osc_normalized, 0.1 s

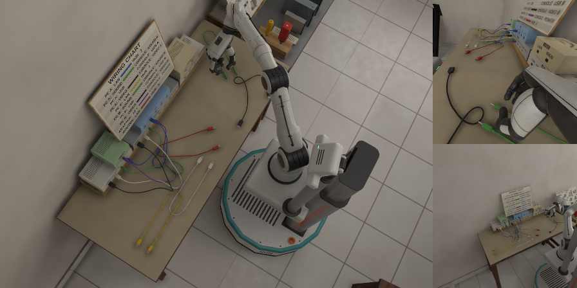R 551 -235 31, -41 19 -89, 41 91 0, 8, tips 25 45 154, 25 88 156, 9 61 106, -14 57 94, -30 56 85. Base. Camera 127 744 1973, 13 -31 -94, -85 -52 6

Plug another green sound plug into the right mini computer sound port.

[-0.007, 0.010, -0.036, -0.021, 0.011, -0.106, 0.88, 0.000, 0.000, 0.000, 0.000, 0.000, 0.000, 0.000, 0.000, 0.000, 0.000, 0.000, 0.000, 0.000, 0.000, 0.000, 0.000, 0.000, 0.000]
